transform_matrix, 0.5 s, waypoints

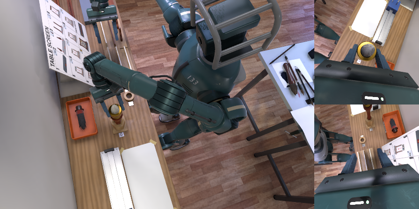R 380 -234 275, 0 61 -79, 100 -1 -1, 61. L 423 58 206, -12 60 -79, 98 21 1, 51. Base. Camera 423 352 986, -20 -32 -92, -95 30 10
right matrix: 0.013 1.000 -0.002 0.380 0.789 -0.009 0.614 -0.234 0.614 -0.009 -0.789 0.275; gripper: 0.061
left matrix: -0.171 0.978 -0.122 0.423 0.775 0.210 0.596 0.058 0.608 0.008 -0.794 0.206; gripper: 0.051
base: 0.000 0.000 0.000

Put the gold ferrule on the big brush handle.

left matrix: -0.288 0.931 -0.222 0.423 0.735 0.364 0.573 0.058 0.614 0.002 -0.789 0.193; gripper: 0.041
